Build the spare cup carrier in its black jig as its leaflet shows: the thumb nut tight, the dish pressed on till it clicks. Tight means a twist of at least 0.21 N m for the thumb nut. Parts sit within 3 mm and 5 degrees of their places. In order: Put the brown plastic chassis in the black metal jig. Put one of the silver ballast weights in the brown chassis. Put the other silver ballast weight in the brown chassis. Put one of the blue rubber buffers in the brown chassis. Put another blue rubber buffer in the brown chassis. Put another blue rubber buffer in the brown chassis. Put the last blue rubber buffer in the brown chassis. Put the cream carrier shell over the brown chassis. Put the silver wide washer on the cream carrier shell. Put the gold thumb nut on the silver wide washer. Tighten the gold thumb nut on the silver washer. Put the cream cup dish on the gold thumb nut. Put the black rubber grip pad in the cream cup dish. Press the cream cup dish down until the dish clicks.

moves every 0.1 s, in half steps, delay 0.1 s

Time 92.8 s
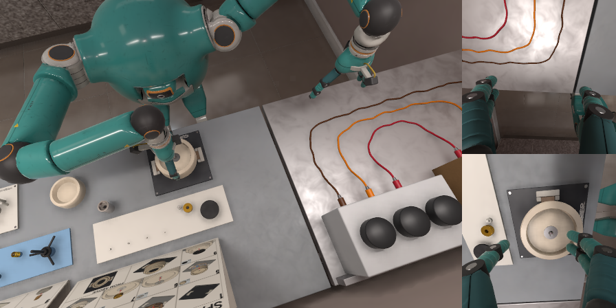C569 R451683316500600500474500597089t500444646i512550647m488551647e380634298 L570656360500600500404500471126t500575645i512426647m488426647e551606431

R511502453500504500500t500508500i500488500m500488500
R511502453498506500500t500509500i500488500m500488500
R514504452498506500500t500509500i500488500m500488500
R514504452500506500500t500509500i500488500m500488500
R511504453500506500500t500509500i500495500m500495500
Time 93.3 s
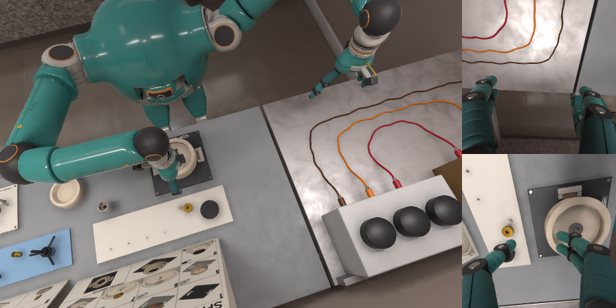C569 R455683303500600500479500598061t500455646i512534647m488534647e382635298 L570656360500600500404500471126t500575645i512426647m488426647e551606431

R511506455498506500500t500512500i500494500m500494500
R513508457498506500500t500512500m500496500
R512512459500506500500t500508500i500499500m500499500
R510514463500504500500t500507498i500492498m500491498e510502500
R509518469498504500500t500503500i500499500m500499500
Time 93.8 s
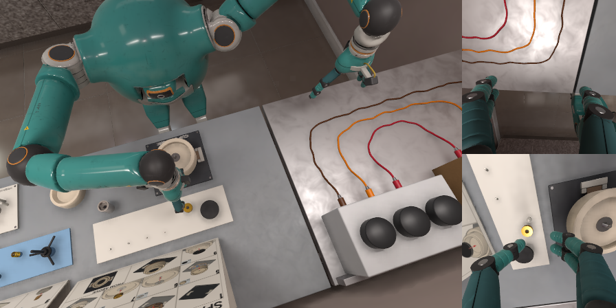C569 R458685291500600500485500599038t500471646i512525647m488525647e385637298 L570656360500600500404500471126t500575645i512426647m488426647e551606431

R506520475498504500500t500506499i500495499m500495499
R505524483t500514496i500491497m500491497
R504524488500502498500t500501500i500502500m500502500
R503524494t500497501i500504501
R500524498
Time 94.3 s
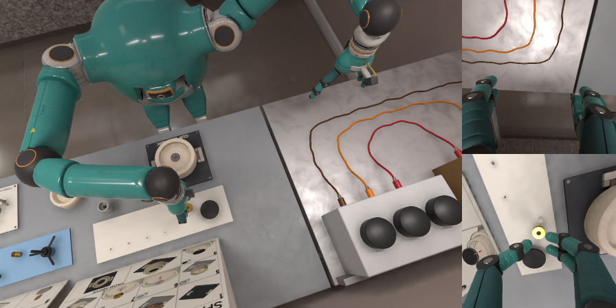C569 R460691285500600500488500599019t500482643i512517645m488517645e387640297 L570656360500600500404500471126t500575645i512426647m488426647e551606431

R500522500
R500516500
R500510500
hold
hold
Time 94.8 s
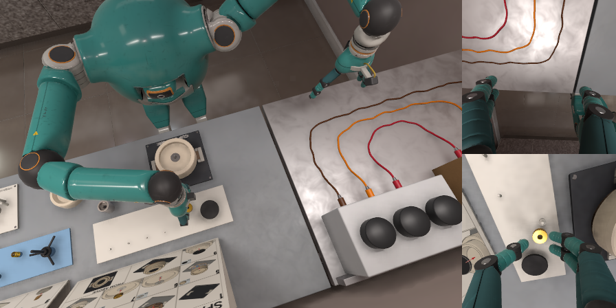C569 R460696284500600500488500599032t500475645i512524647m488524646e387643297 L570656360500600500404500471126t500575645i512426647m488426647e551606431

hold
R498510500
R498522500
R498528500
R500526500
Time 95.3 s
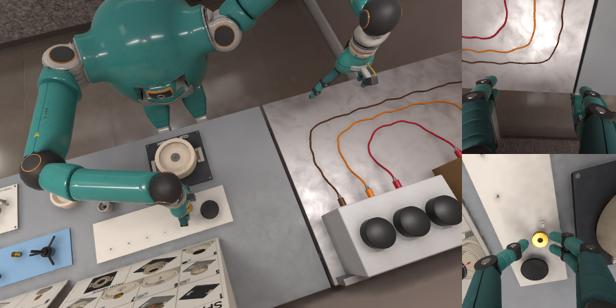C569 R460699284500600500488500599032t500475645i512524647m488524646e386644297 L570656360500600500404500471126t500575645i512426647m488426647e551606431

R500516500
R500506500
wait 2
Rt500504500i500495500m500496500
hold
Rt500504500i500495500m500496500
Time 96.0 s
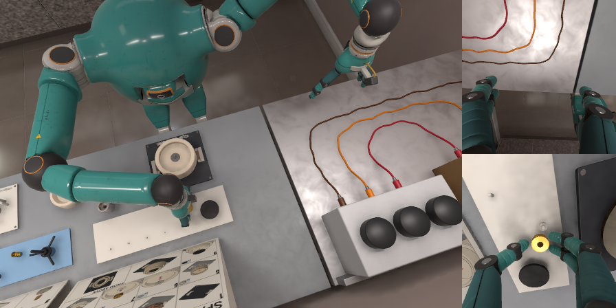C569 R460702284500600500488500599029t500476645i512522647m488522646e386646297 L570656360500600500404500471126t500575645i512426647m488426647e551606431

Rt500504500i500495500m500496500
Rt500504500i500495500m500496500
Rt500504500m500496500
Rt500505498i500496498m500496499
Rt500517493i500487495m500488496
Rt500526487i500480491m500480492
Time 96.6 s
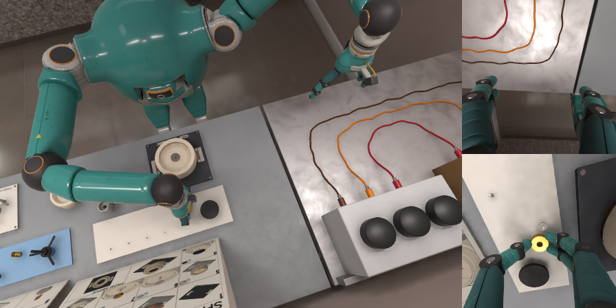C569 R460702284500600500488500599020t500480645i512517647m488519647e386646297 L570656360500600500404500471126t500575645i512426647m488426647e551606431

Rt500524488i500482492m500481492
R500488502500496502500t500523489i500481492m500480492
R499466504500492502500t500522490i500482493
R498448516500472500500t500521490e493470503
R490440537500444500500e490466502
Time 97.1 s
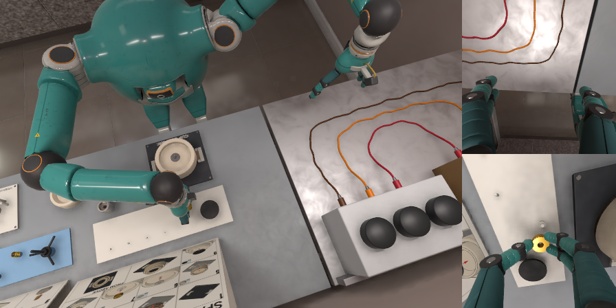C569 R460698285500600500483500598017t500483644i512516646m488518646e387644297 L570656360500600500404500471126t500575645i512426647m488426647e551606431

R485446558500420500500m500481492e479470503
R482460574500406500500
R479472582500402500500
R477484585502400502500
R479486586502402502500e492494499
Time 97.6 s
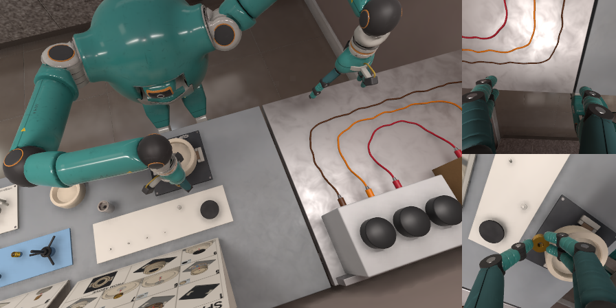C569 R455686303500600499416501554017t500483644i512516646m488518646e382638297 L570656360500600500404500471126t500575645i512426647m488426647e551605431

R479492586502406500500
R480500576502424500500
R486512554502452500500
R493518531502476502500
hold
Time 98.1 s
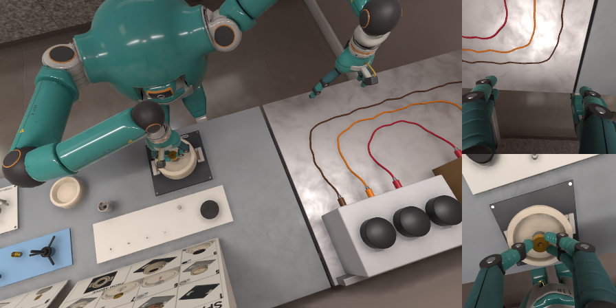C569 R450687322500600499401500490017t500483644i512516646m488518646e381639297 L570656360500600500404500471126t500575645i512426647m488426647e551606431

R500502502500498500500
hold
hold
R502502498504500503500
R504504499505500507500
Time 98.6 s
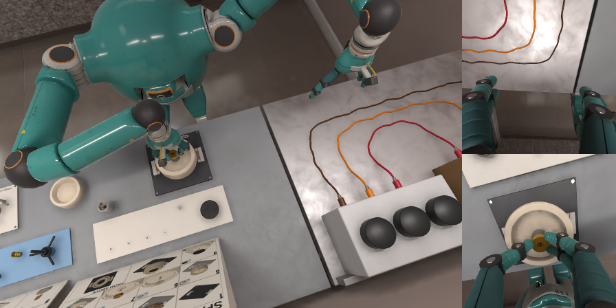C569 R450687323499600499401499487017t500483644i512516646m488518646e381640297 L570656360500600500404500471126t500575645i512426647m488426647e551606431

R502508498503500507500t500520491i500483493
R500510498
R500512500500500502500
R500514500
hold
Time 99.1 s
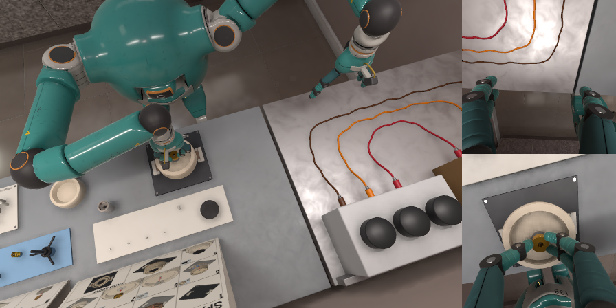C569 R450690323495600502401495487017t500483644i512516646m488518646e383641297 L570656360500600500404500471126t500575645i512426647m488426647e551606431

hold
R500502498500550500500e494490501
R498502498502600500500
R498502498502616500500
R498502498500616500500e486484502
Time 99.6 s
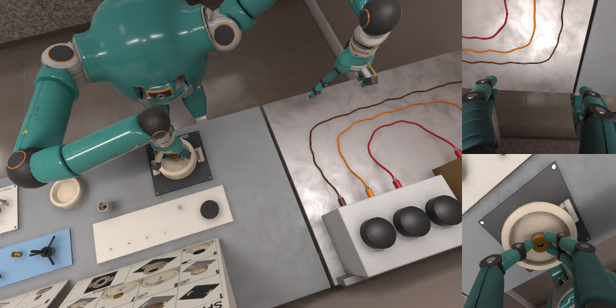C569 R450690323497600504406495534017t500483644i512516646m488518646e382640297 L570656360500600500404500471126t500575645i512426647m488426647e551605431

R498502500500616500500
R498502500500616500500
R500502500502618500500e485482504
R500502500502616500500
R500502502500616500500
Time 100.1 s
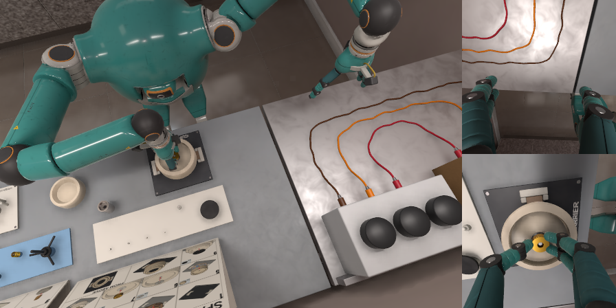C569 R449691323502600505488495599017t500483644i512516646m488518646e378636297 L570656360500600500404500471126t500575645i512426647m488426647e551606431

R500502502500618500500e489480504
R502502500500618500500
R502502500502616500500e499472508
R502502500502616500500
R502502500500616500500
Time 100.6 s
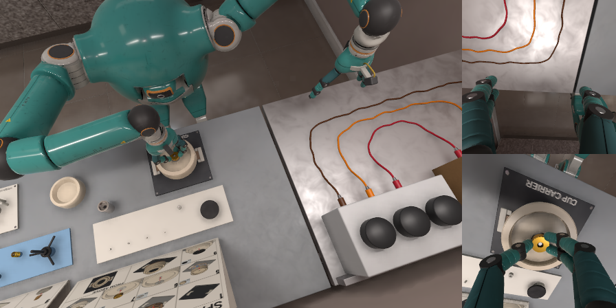C569 R449691323505600501583495555017t500483644i512516646m488518646e375630299 L570656360500600500404500471126t500575645i512426647m488426647e551606431

R504502501500616500500m500480492
R504502499500616500500e511474508
R504502499500616500500
R504502499500618500500
R505502497500618500500e515478508
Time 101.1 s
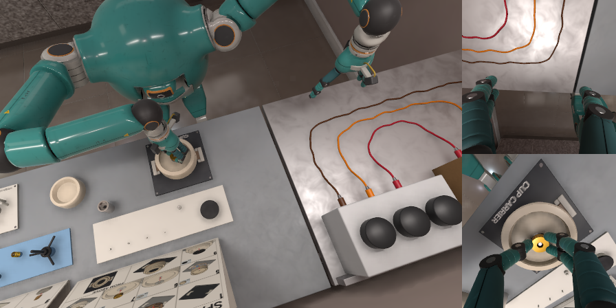C569 R449691324503600496587495450017t500483644i512515646m488518646e378624301 L570656360500600500404500471126t500575645i512426647m488426647e551606431

R503502496500616500500
R503502496500616500500e515476510
R503502496500616500500
R503502496500616500500
R501502496500618500500e509480509
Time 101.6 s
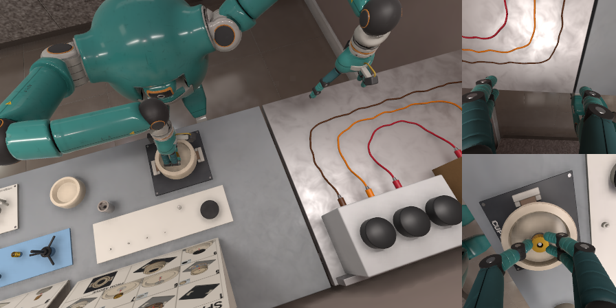C569 R450691324498600496494496400017t500482644i512515646m488517646e382618303 L570656360500600500404500471126t500575645i512426647m488426647e551606431

R501502496500618502500
R501502496500608502500e508478511
R501502496500566500500
R500502498500524500500
hold
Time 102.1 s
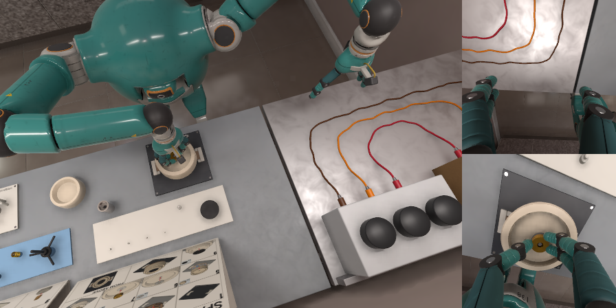C569 R450691323495600499421496439017t500482644i512515646m488518646e384613306 L570656360500600500404500471126t500575645i512426647m488426647e551606431

hold
R500502500500496500500t500516494i500488496m500485494
Rt500506498i500496498m500495498
R500502498500496500500t500499500i500501500m500501500
R500502498500496500500t500498500i500502500m500502500
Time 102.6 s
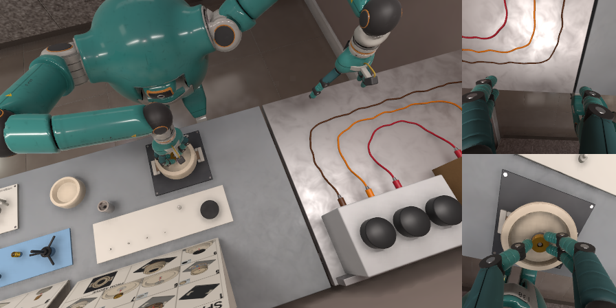C569 R450691323495600499421496439018t500482645i512516646m488518646e384613306 L570656360500600500404500471126t500575645i512426647m488426647e551606431

R500502500500496500500t500497500i500503500m500503500
R500502500500488500500t500497500i500503500m500503500
R500502500500448500500i500503500m500503500
R500500502498406500500e495516491
R498500502498386498500t500499500i500503500
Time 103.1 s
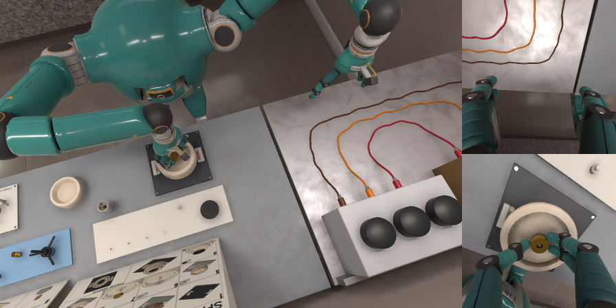C569 R450691323495600498441496419026t500478645i512520646m488522646e383614305 L570656360500600500404500471126t500575645i512426647m488426647e551606431

R497498504500384500500t500499500i500503500e489514492
R498500502500384500500
R498500500500384500500t500499500
R496500499500386500500e485520492
R498500500500384500500
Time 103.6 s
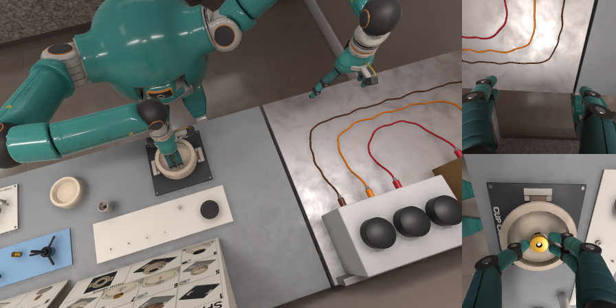C569 R450691323500600495545495411029t500476645i512523646m488523646e381620302 L570656360500600500404500471126t500575645i512426647m488426647e551606431

R498500502500384500500
R498500500500386500500e485522492
R498500498500384500500
R498500498500384498500
R498500498500386498500e491522495
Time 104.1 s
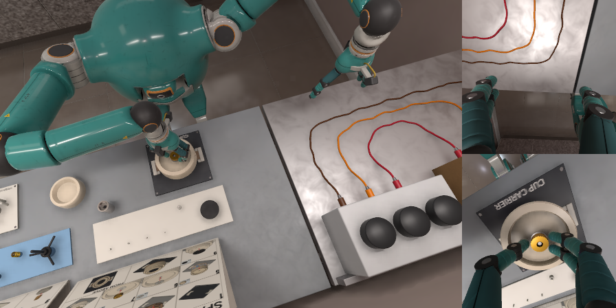C569 R449691323505600498600495500030t500476645i512523646m488523646e377626300 L570656360500600500404500471126t500575645i512426647m488426647e551606431

R500500498498386500500
R500500498498384500500
R500500498500384500500e503522494
R500500498500384500500
R502500498498384500500e509518495
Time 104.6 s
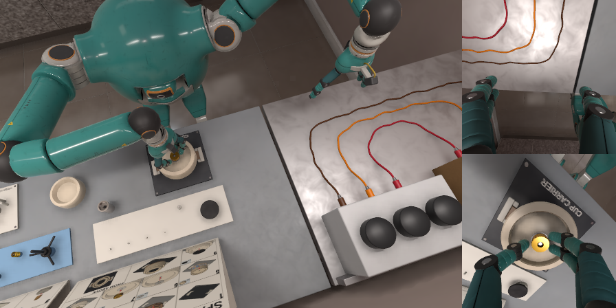C569 R449691323504600504546495589030t500476645i512523646m488523646e375633298 L570656360500600500404500471126t500575645i512426647m488426647e551606431

R502502498498384500500
R504500499500384500500e513516496
R504500501500384500500
R502498500498384498500
R502500500498386498500e512514498
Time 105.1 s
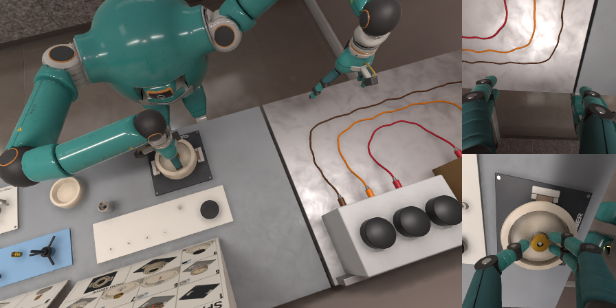C569 R450691323499600505441495581030t500476645i512523646m488523646e379638297 L570656360500600500404500471126t500575645i512426647m488426647e551606431

R502500502500384500500
R502500502500384500500e516506500
R502502502498394500500
R502500500498432500500
hold
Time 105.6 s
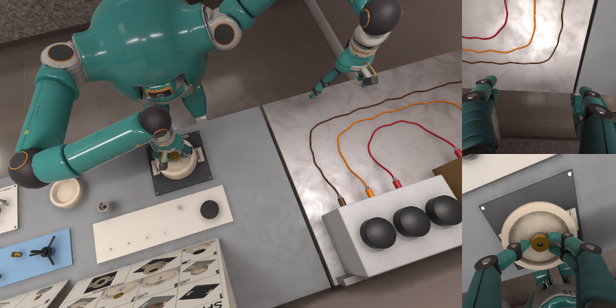C569 R450691323495600502400495492030t500476645i512523646m488523646e383641297 L570656360500600500404500471126t500575645i512426647m488426647e551605432

R500500500
R500500500500500500500
R500500500
Rt500503500i500497500m500496500
R500500500500502500500t500509500i500496500
Rt500506500m500496500
R500500500500504500500i500496500m500496500
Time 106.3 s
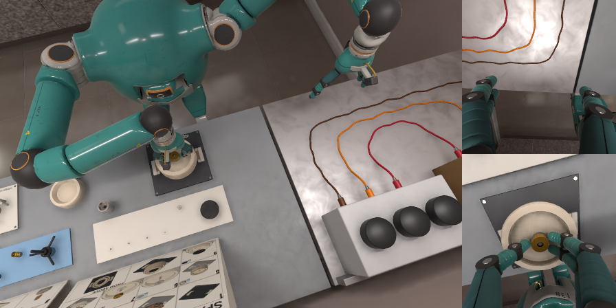C569 R450691323495600502401495488025t500479645i512521646m488521646e383641297 L570656360500600500404500471126t500575645i512426647m488426647e551605432

Rt500498500i500496500m500501500
R498500500500502500500i500496500
R498500500500502500500t500511496i500493498m500491497
R500500502500504500500t500524489i500486494m500482493
R500500500500512500500t500522491i500487495m500484495
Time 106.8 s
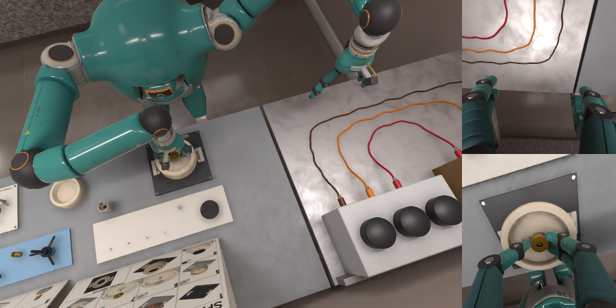C569 R450691323495600502401495491021t500480645i512517646m488520646e383641297 L570656360500600500404500471126t500575645i512426647m488426647e551605432

R500500500500550500500t500521491i500487495m500485495
R500498500500592500500t500521490i500486494m500484494
R498498498500612500500t500521490i500485494m500483494e486482502
R498500498500616500500
R498500500500616500500t500524488i500483492m500480492
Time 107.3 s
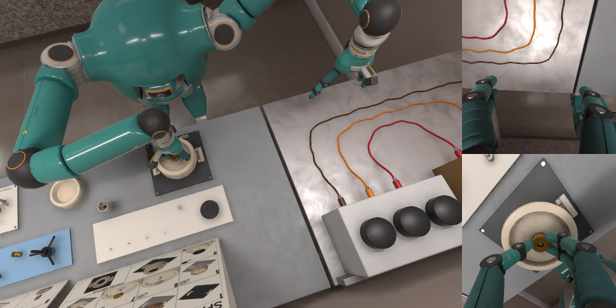C569 R450691323497600504412495548017t500483644i512517646m488518646e381640297 L570656360500600500404500471126t500575645i512426647m488426647e551605432

R500498500502614500500t500527486i500480491m500478491e484484502
R500498500502616500500t500529484i500478490m500476490
R500498500500616500500
R500498500500616500500e489480504
R502498500500614500500
